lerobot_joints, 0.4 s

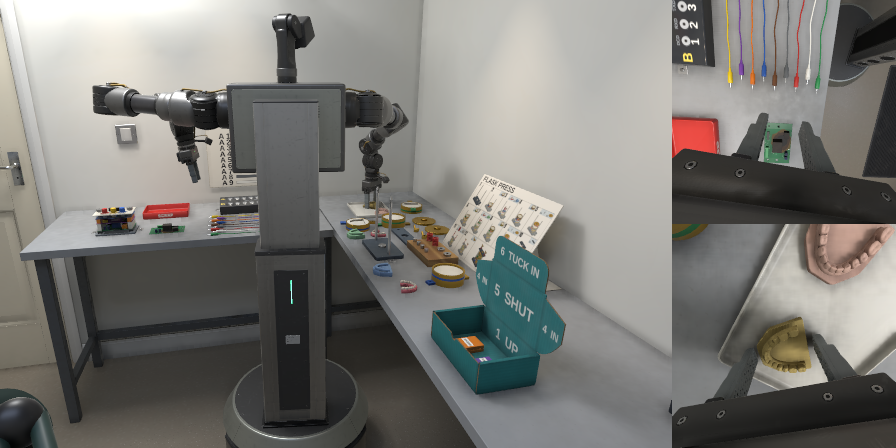R joints 82 28 -125 59 -53 13 75, 606 -363 18, 0 0 -100, -80 61 0, 71. L joints 104 73 -109 135 -75 4 62, 350 379 212, 0 -17 -99, -100 0 0, 40. Torso joints 812. Base. Camera -1480 -43 624, 95 -7 -32, -7 -100 0
{"right_j1.pos": 82.2, "right_j2.pos": 27.7, "right_j3.pos": -124.8, "right_j4.pos": 58.6, "right_j5.pos": -52.9, "right_j6.pos": 12.6, "right_j7.pos": 74.6, "right_grip.pos": 64, "left_j1.pos": 104.1, "left_j2.pos": 73.0, "left_j3.pos": -108.7, "left_j4.pos": 135.1, "left_j5.pos": -74.7, "left_j6.pos": 3.9, "left_j7.pos": 61.6, "left_grip.pos": 36, "t1.pos": 811.7, "forward.pos": 0.0, "left.pos": 0.0, "turn_left.pos": 0.0}

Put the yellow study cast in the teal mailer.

{"right_j1.pos": 82.1, "right_j2.pos": 27.7, "right_j3.pos": -124.7, "right_j4.pos": 58.4, "right_j5.pos": -52.9, "right_j6.pos": 12.6, "right_j7.pos": 74.7, "right_grip.pos": 61, "left_j1.pos": 104.1, "left_j2.pos": 73.1, "left_j3.pos": -108.7, "left_j4.pos": 135.2, "left_j5.pos": -74.7, "left_j6.pos": 3.9, "left_j7.pos": 61.6, "left_grip.pos": 36, "t1.pos": 811.6, "forward.pos": 0.1, "left.pos": 0.0, "turn_left.pos": 0.0}
